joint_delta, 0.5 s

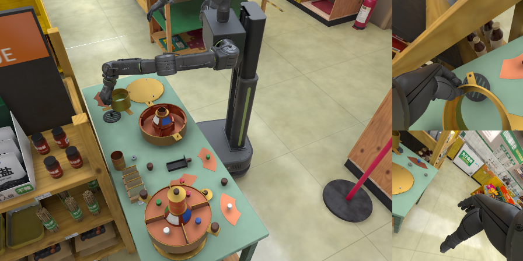R joints 31 131 -34 134 103 -35 26, 368 -388 278, 0 0 -100, 100 0 0, 81, tips 13 -10 103, 18 89 104, 3 90 105, -11 90 102, -24 88 86. L joints 97 14 -120 49 94 -65 71, 679 153 117, -24 -15 -96, -80 -53 28, 0, tips 12 -36 104, 19 -45 105, 5 -46 105, -8 -35 47, -18 -35 43. Torso joints 667. Base. Camera 453 1388 1170, -13 -66 -74, -98 18 1

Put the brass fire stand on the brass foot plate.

R502501500500502499499500 L553432481699476485730500t508459470i496522488m498522485r500500500l500501501 B500500500
